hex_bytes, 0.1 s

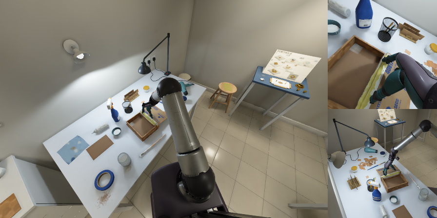R -144 758 591, 0 96 -28, -73 20 65, 96, tips 15 -13 123, 24 105 124, 5 109 125, -10 40 66, -21 39 59. Base. Camera 848, 0 76 65, 100 0 0

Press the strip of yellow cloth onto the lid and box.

7FC82683180080080000080080080080080080080F7EA801800800800800800800800800800
